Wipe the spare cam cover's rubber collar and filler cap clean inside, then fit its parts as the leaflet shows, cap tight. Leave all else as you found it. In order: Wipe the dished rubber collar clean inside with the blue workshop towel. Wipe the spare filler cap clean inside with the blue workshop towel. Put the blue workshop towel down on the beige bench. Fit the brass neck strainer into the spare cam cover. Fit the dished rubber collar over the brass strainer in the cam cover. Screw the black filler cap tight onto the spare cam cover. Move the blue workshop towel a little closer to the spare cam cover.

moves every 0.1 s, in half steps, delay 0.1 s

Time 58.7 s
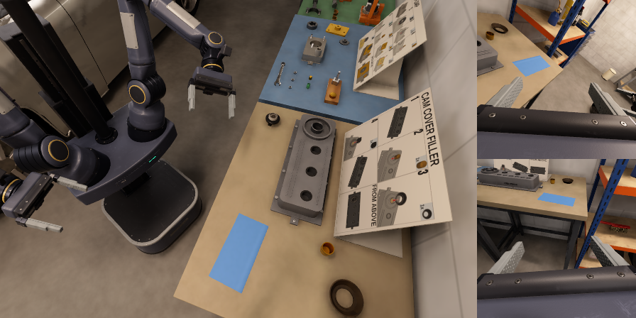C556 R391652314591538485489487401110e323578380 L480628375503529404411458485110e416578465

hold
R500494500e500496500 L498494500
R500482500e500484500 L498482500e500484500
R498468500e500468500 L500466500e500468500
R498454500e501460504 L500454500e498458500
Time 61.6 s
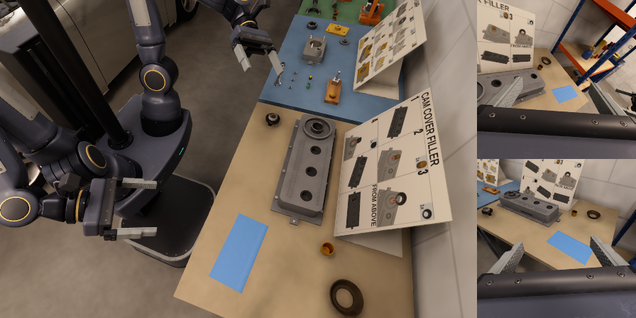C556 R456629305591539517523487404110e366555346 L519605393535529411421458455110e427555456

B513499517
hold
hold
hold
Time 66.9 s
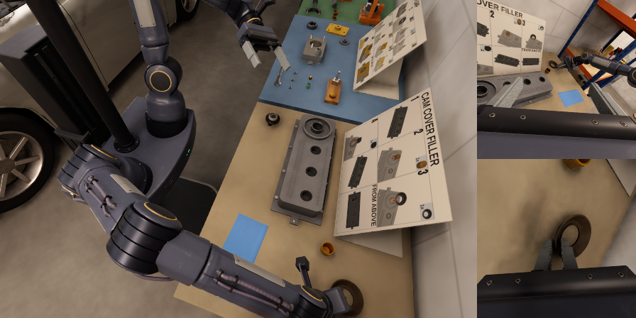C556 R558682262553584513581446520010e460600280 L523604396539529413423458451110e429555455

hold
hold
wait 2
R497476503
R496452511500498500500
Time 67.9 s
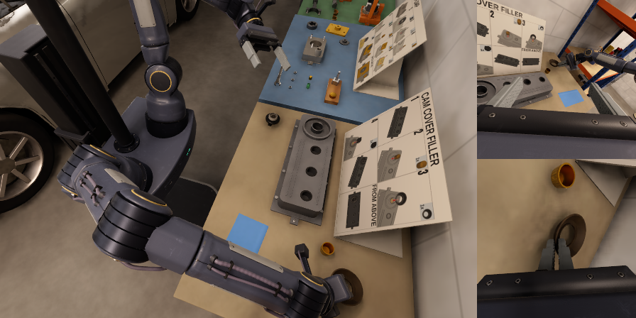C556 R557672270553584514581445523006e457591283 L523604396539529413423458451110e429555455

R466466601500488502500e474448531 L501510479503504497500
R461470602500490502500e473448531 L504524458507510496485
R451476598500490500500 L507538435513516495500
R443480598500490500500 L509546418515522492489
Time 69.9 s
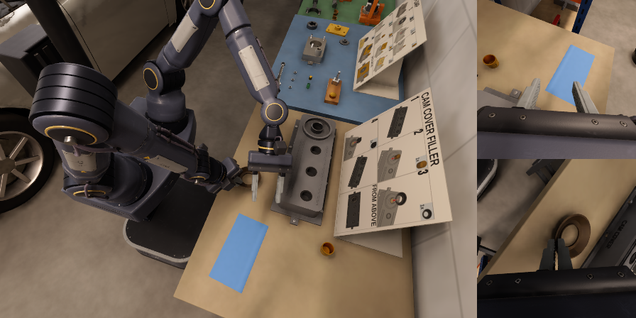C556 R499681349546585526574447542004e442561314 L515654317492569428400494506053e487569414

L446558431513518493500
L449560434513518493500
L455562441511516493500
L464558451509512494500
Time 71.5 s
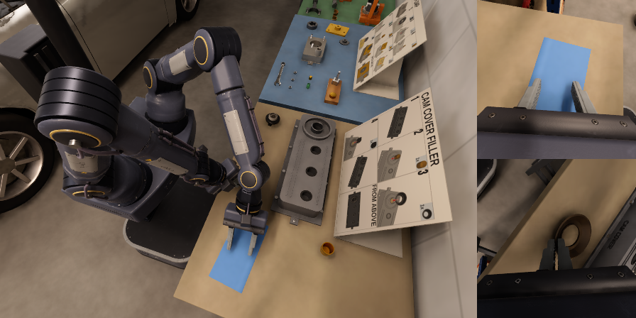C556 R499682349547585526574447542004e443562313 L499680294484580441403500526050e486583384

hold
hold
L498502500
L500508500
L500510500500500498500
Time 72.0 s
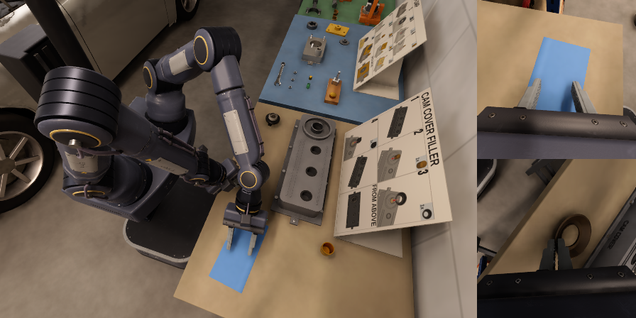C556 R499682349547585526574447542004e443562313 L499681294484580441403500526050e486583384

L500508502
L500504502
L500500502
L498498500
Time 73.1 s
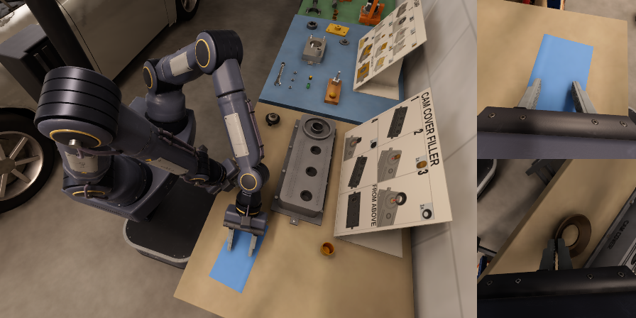C556 R499682349547585526574447542004e443562313 L499683294485580441403500526050e487585383

hold
L498502500500500500490
L498502500498500500490
L499502502500500500490
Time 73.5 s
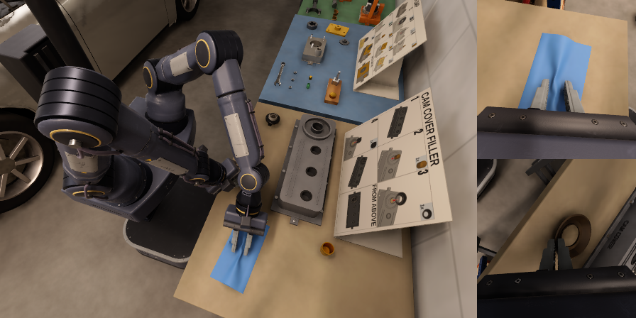C556 R499682349547585526574447542004e443562313 L499683294485580441403500526024e487585383

L499502502500500500490
L499502502500500500490
L500502502500500500495
L500504502500500500493
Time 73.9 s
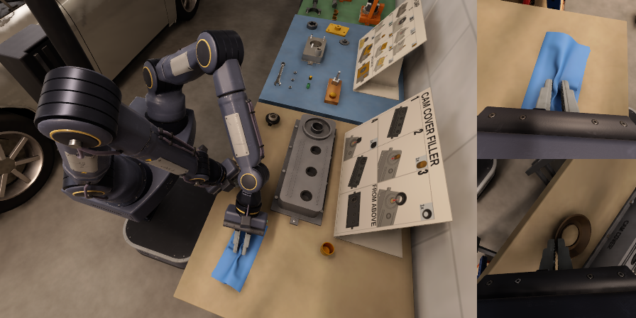C556 R499682349547585526574447542004e443562313 L499683294485579441403500526014e487585384

L499504502500500500493
L499502502500498500493
hold
L499502502502500500500
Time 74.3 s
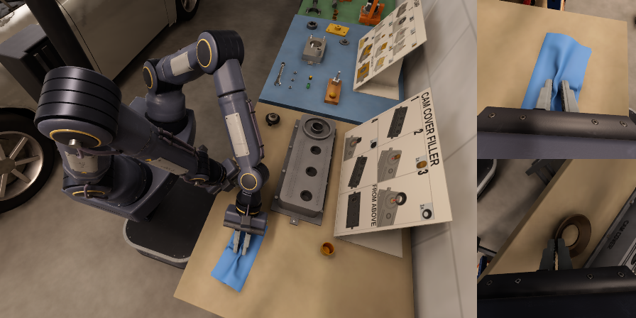C556 R499682349547585526574447542004e443562313 L499683294485579441403500525014e487585384

L499504502502500500495
hold
L499502502500500500500
hold
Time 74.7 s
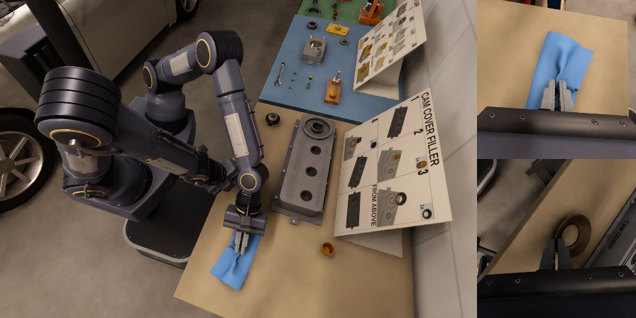C556 R499682349547585526574447542004e443562313 L499683294485579441403500525005e487585383

L499502502500500500490
hold
hold
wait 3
L499478502
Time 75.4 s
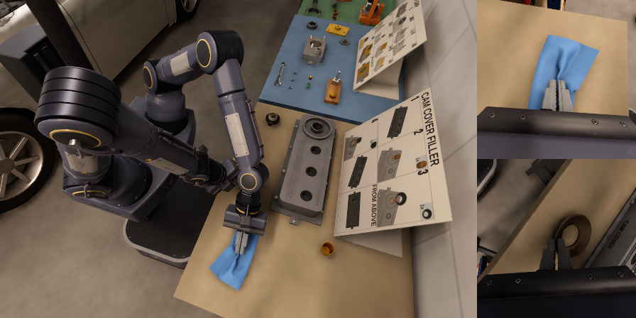C556 R499682349547585526574447542004e443562313 L499683294485579441403500525002e487585384

L501454504
L509428510
L517418521502500500500
L535424543504498499500
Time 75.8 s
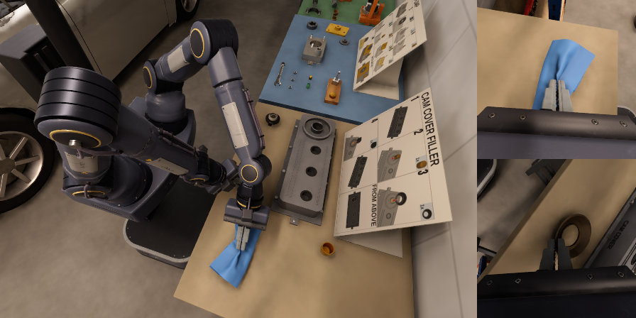C556 R499682349547585526573447542004e443562313 L500673295485579441403500525002e484580386

L550442564504498499500
L556464581504498499500
L556474589504498499500
L540482597504498501500
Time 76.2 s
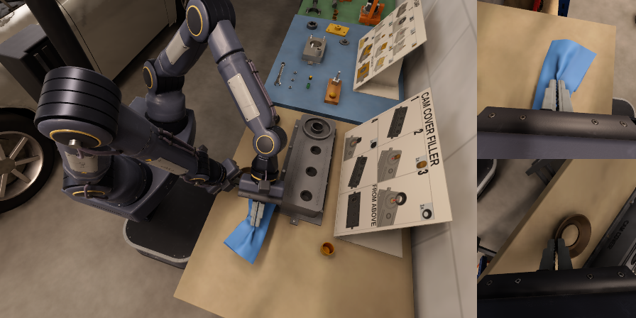C556 R499682349547585526574447542004e443562313 L511662309487581443403501524002e482572396

L522488602504498499500
L501494607504498499500
L484498607504498499500
L473506603504498499500
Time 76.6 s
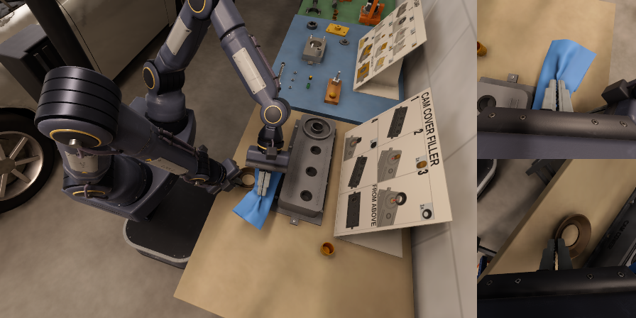C556 R499682349547585526574447542004e443562313 L514660330488582445402500522002e482566410

L469516602504498501500
L471540585504498501500
L477564565
L486578534
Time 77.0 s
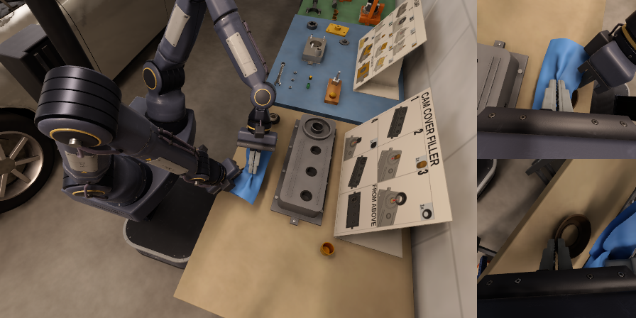C556 R499682349547585526574447542004e443562313 L509665349489584446402500520002e478562423

L495578514
L499562502
L498542500
L498522500
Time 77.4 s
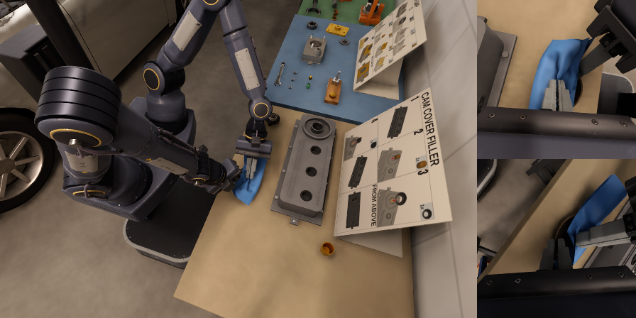C556 R499682349546585526574447542004e443562313 L508680352489584447402500521002e487568423

hold
hold
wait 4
L498500499
hold
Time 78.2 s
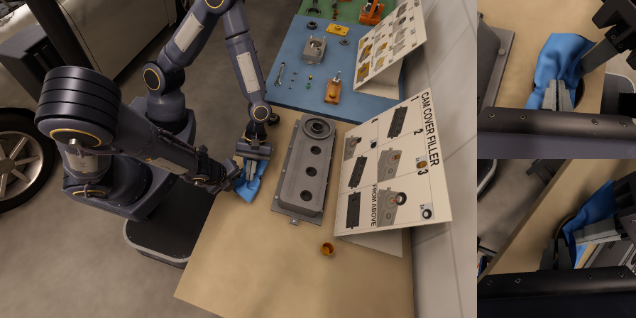C556 R499682349547585526574447542004e443562313 L508682352489584447402500520002e489570423

hold
hold
L489496496
L478496493
L472496505
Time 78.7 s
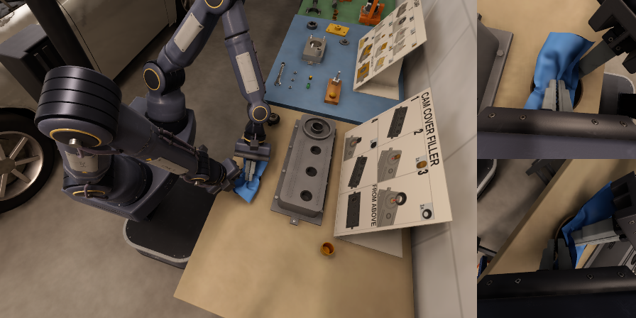C556 R499682349547585526574447542004e443562313 L506682352489584447402500520002e489569422

L476498522
L485500530
L493500530
L512500526
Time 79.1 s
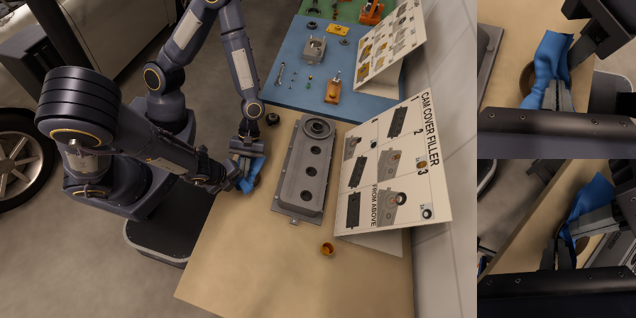C556 R499682349547585526573447542004e443562313 L503681355489584446402500520002e487568425

L525502521
L534502512
L537502499
L534500486
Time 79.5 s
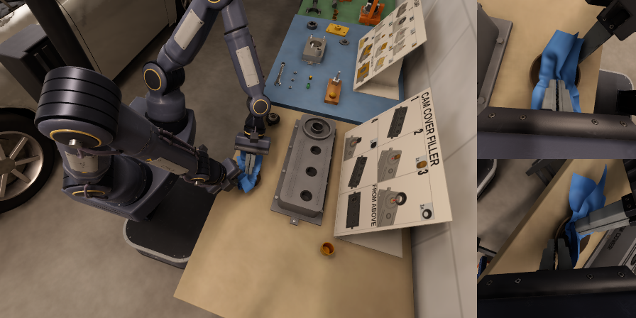C556 R499682349547585526573447542004e443562313 L508681358488584446402499521002e488569427

L529500477
L521500466
L512500462
L501500463
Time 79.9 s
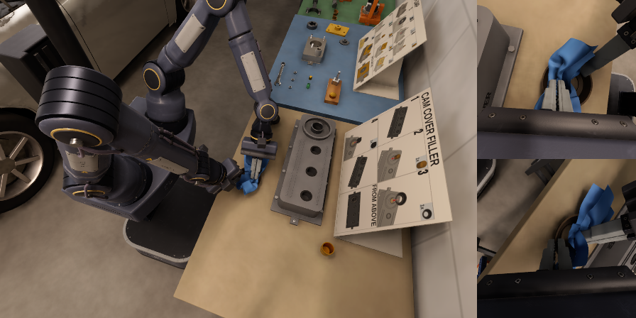C556 R499682349547584526574446541004e443562313 L512681353488584447402499521002e490570423

L489500464
L480498470
L472500478
L472500494
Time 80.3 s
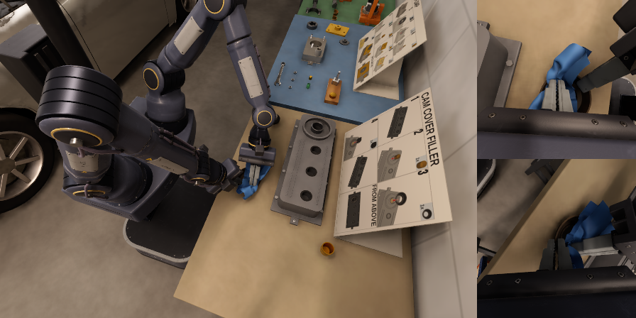C556 R499682349547584526574447541004e443562313 L510681347489584447402500520002e489570418

L474502510
L481500525
L484498535
L478500536
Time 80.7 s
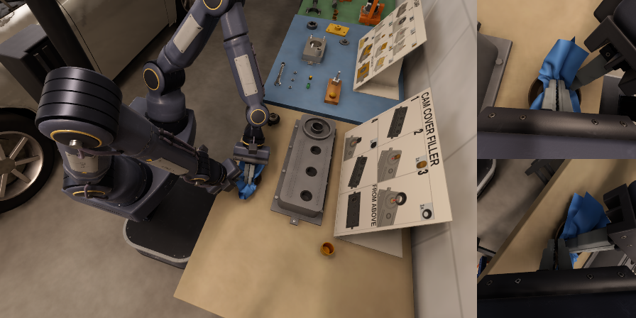C556 R499682349547584526574446542004e443562313 L506681349490584446402501520002e488569420

L475500535
L485500532
L497500530
L514500525
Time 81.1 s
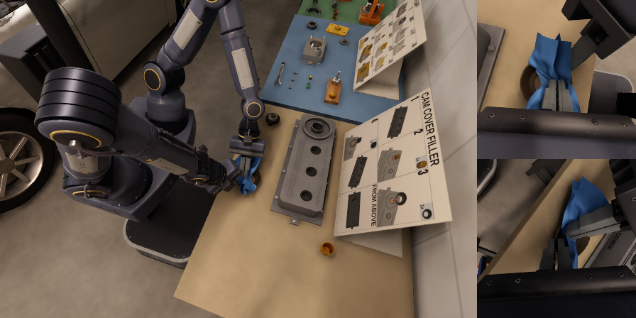C556 R499682349546585527573447542004e443562313 L503681356490584446402501520002e487568426

L525502519
L532502507
L534502494
L533500482
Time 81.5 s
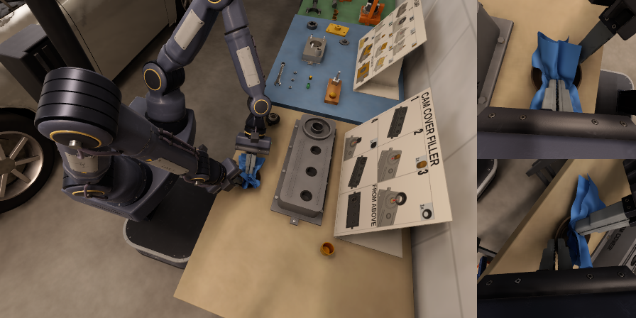C556 R499682349546585527573447542004e443562313 L508682358488584446402499521002e488569427

L526498473
L519498467
L510500463
L499500461
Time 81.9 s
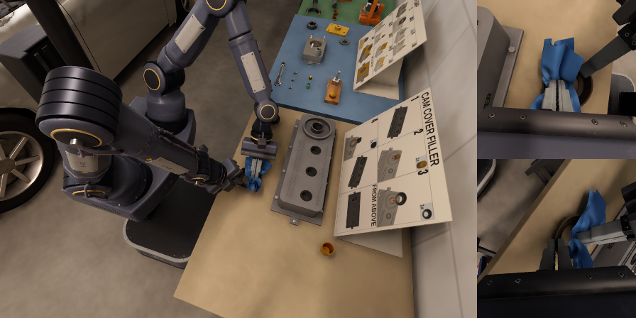C556 R499682349547584526574446541004e443562313 L512682352488584447402499521002e490570422

L487498464
L478498470
L470498478
L473500498
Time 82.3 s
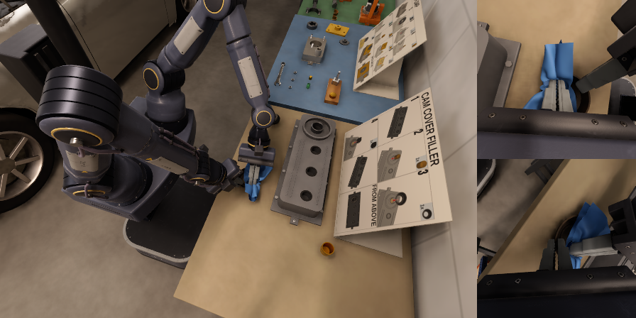C556 R499682349547585526574447541004e443562313 L509682346489584447402500520002e489570418

L478500518
L482502529
L479500534
L473500535
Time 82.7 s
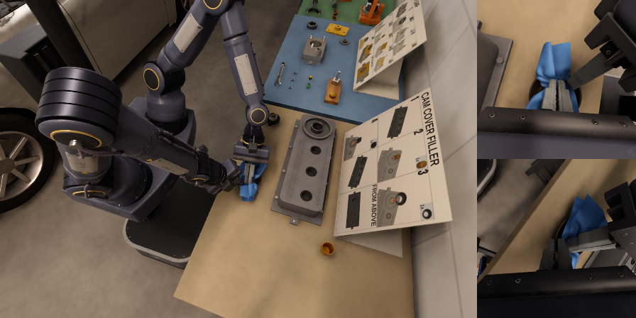C556 R499682349547585526574447542004e443562313 L506682350490584446402501520002e488569421

L473500533
L481500531
L498498525e504504526
L517500519e509506519
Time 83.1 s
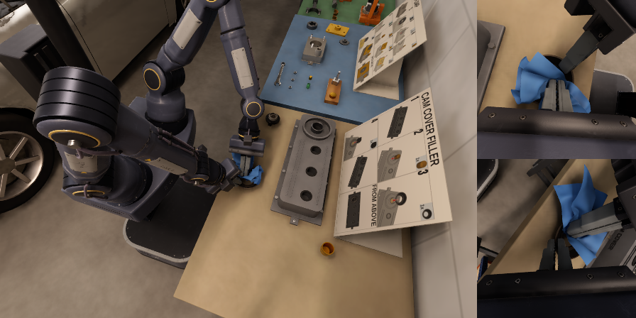C556 R498682349546585526574447542004e443562313 L503682356490584446402501520002e487568426

L530500513e510508506
L538500503e511508493
L537500493e511508485
L532500480e509508477
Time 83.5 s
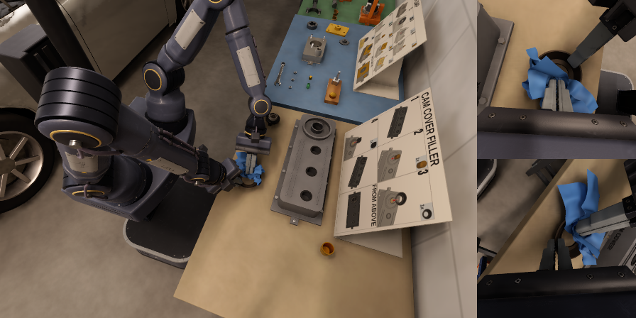C556 R499682349546585526574447542004e443562313 L509681358488584446402499521002e489569428

L524500470e508508473
L514500464e508508471
L507500461e504506472
L495500462e502504473
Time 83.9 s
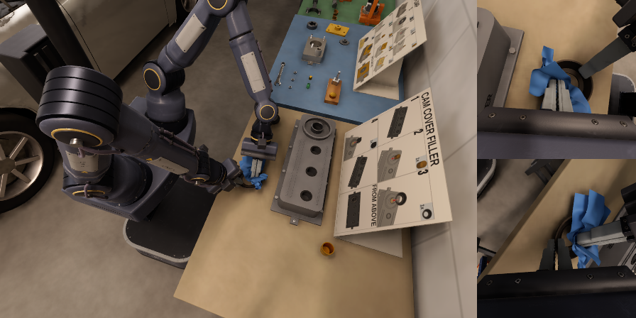C556 R499682349547584526574446541004e443562313 L512681352488584447402499521002e490571423

L483500465e499502478
L473500472e496498482
L467500483
L474498502
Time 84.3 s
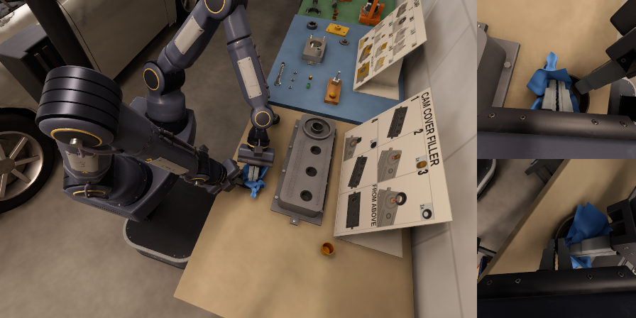C556 R499682348547585526574447541004e443562313 L509682346489584447402500520002e490571419

L480500521
L483500533
L482500535
L475500533
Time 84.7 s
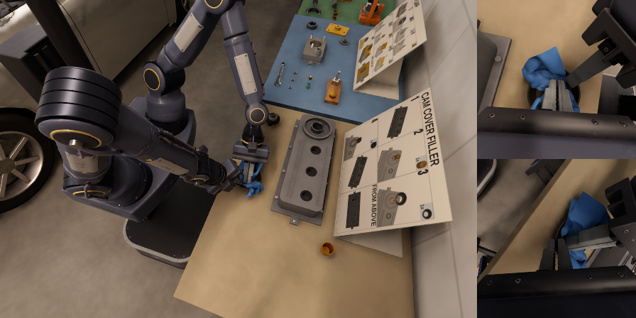C556 R499682349547585526574447542004e443562313 L505682350489584446402500520002e489570422

L473500531
L484498528
L511498528
L526502523
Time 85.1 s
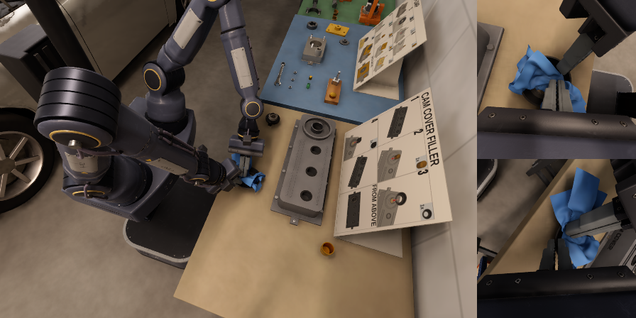C556 R498682349546585527573447542004e443562313 L503681356489584446402501520002e487568427

L534502514
L537502499
L536500489
L532500478
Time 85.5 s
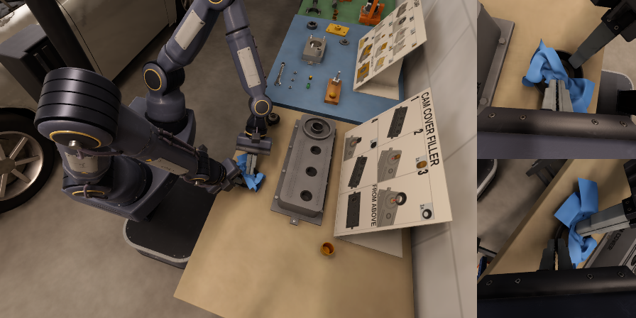C556 R499682349546585527574447542004e443562313 L509682357488584446402499521002e489569428

L521500468
L512500462
L504498458
L491498463
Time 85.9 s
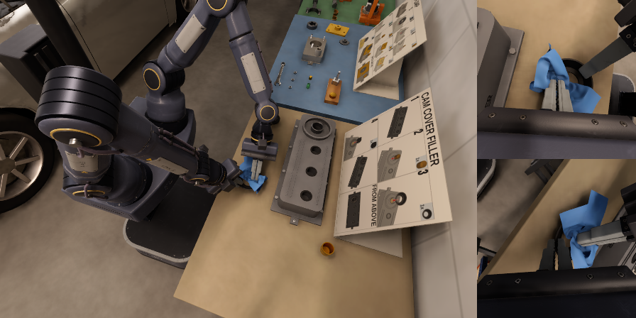C556 R499682348547584526574447541004e443562313 L512682351488584447402499521002e490571422

L480498470
L482498492
L484500512
L491500514
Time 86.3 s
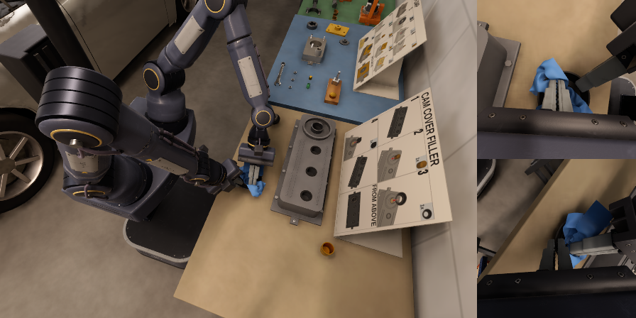C556 R499682348547584526574446541004e443562313 L509682348489584447402500520002e490571419

L496498507
hold
hold
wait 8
L498478500
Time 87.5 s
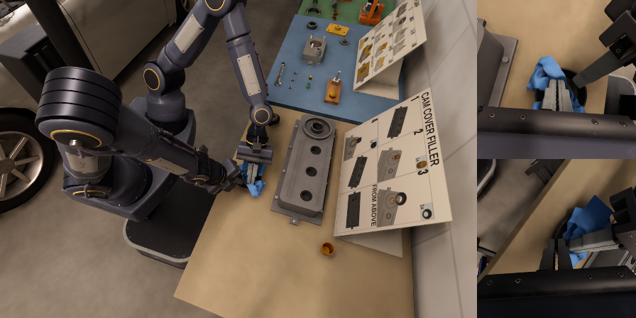C556 R499682349547584526574446541004e443562313 L509682349489584447402500520002e490570421

L498454500
L498426500
R496502501498498500510 L500412502
L503400505
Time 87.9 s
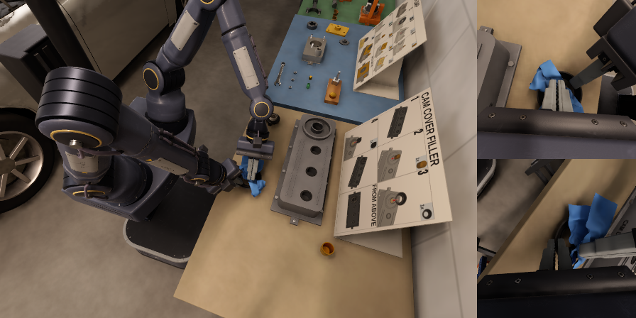C556 R499682349547584526574446541004e443562313 L509673349489584447402500520002e484566422

L509398510500504500500
L527414528500510500500
R498496500 L546432547500516500500
R489478498500502502500 L560448560500520500500
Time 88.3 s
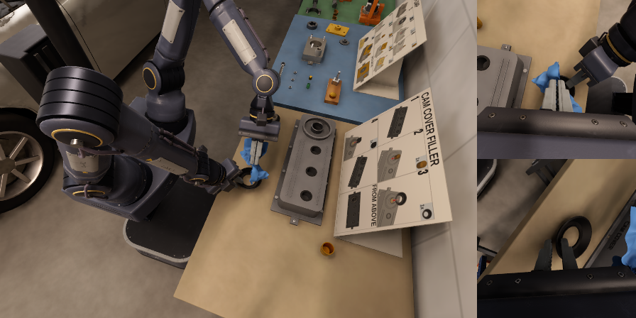C556 R499682349547585526573447542014e443562313 L511653352488584447403500523002e473559428

R481458505505506503522 L564456563500522500500
R483452541515514511500 L565462567500524500500
R495458581525524519527 L565468565500524500500
R510466609530532524500 L564484563500522500500
